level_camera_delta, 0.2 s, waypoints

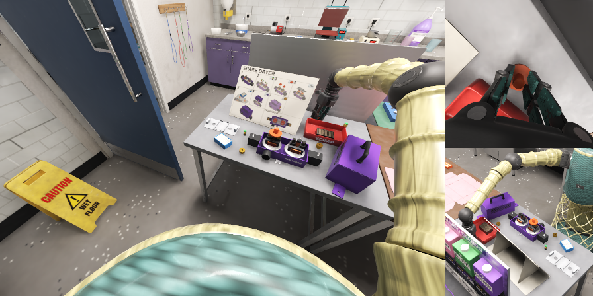R 590 532 774, 0 100 -1, 100 0 8, 28. Base. Camera 1362, 0 73 69, 100 0 0

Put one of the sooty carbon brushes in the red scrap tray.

R498432499
